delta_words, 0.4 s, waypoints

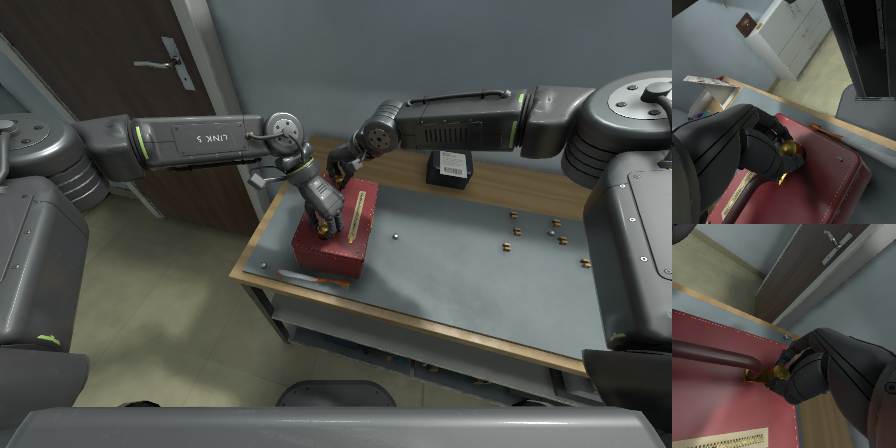R 12 411 459, 0 100 0, -74 0 68, 13, tips 18 27 103, 18 54 105, 0 49 103, -8 33 50, -18 33 45. L -25 411 307, 0 100 0, -80 0 60, 15, tips 19 -25 104, 20 -56 105, 4 -50 104, -8 -36 48, -18 -35 43. Base. Head 0 52. Camera 1307, 0 79 61, 100 0 0

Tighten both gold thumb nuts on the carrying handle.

R left 1 up 1 away 1 close 13t498507498i500496499m502498500r500500499l500500499 L near 2 tipaway 0 close 15t498495499i500503499m500501499r500500500l500500500 B500500500
